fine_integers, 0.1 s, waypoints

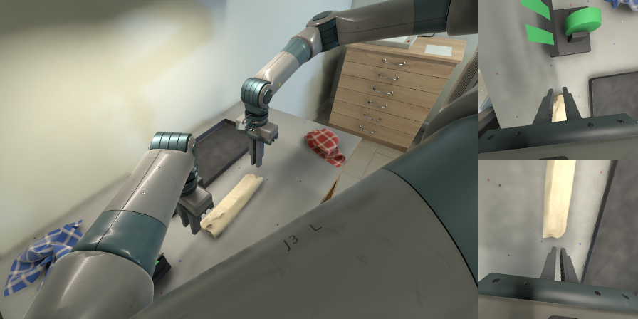R 526 48 829, 0 0 -100, 100 0 0, 11. L 509 366 862, 10 0 -100, 100 0 10, 22. Base. Camera 195 531 1378, 48 -56 -67, -79 -61 -5
52642,4774,82908,22191,22221,-8,1081,50925,36618,86207,21772,21695,1081,2250,0,0,0

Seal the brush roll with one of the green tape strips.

52590,3999,83994,22174,22291,-59,2081,49012,37856,88781,21812,21716,954,2251,2,-24,-6
